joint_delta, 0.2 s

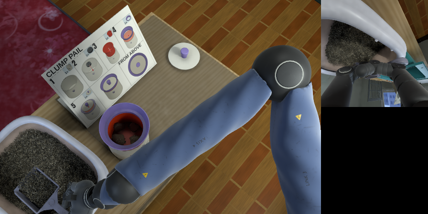R joints 124 24 -116 122 -37 -8 50, 711 142 179, 39 51 -77, -76 65 5, 0, tips 0 -1 164, 15 -22 121, -15 33 179. Torso joints 531. Base. Camera 444 -27 1173, 30 -26 -92, -65 -76 0

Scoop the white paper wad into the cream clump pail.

R505547488500499547469500t500504498i500500500m500484495 B500501501
